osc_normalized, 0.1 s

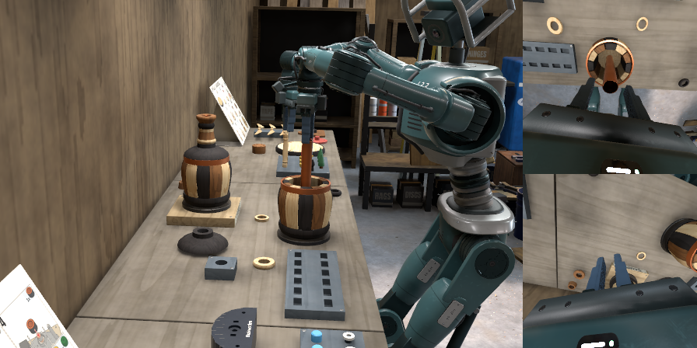R 467 -266 252, 3 2 -100, -51 86 0, 17. L 407 28 288, 0 -1 -100, -16 -99 1, 53. Base. Camera 416 1632 634, 7 -96 -27, -100 -8 2

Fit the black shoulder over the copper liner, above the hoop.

[0.000, 0.000, 0.000, 0.000, 0.000, 0.000, 0.69, 0.066, 0.031, 0.033, -0.002, -0.023, 0.013, -0.12, 0.000, 0.000, 0.000]
